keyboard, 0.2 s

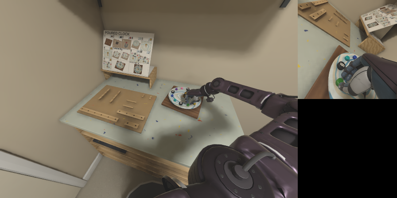R 257 457 448, -2 100 2, -78 -3 62, 11, tips 13 25 104, 20 49 105, 5 49 106, -8 33 55, -18 32 50. Base. Head -34 44. Camera 532, 0 69 72, 100 0 0

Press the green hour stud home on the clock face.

> x9 thumb 0 3 0 index 0 -3 0 middle 0 -4 0
